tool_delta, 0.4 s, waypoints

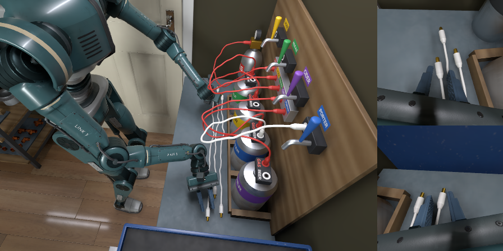R 82 800 259, 20 60 -77, -97 0 -25, 28. L 147 802 852, 29 74 61, 90 1 -43, 28. Base. Camera 839, 1 78 63, 100 -2 0

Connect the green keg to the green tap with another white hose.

R488500524500500500500 L489497522500500500500 B500500500
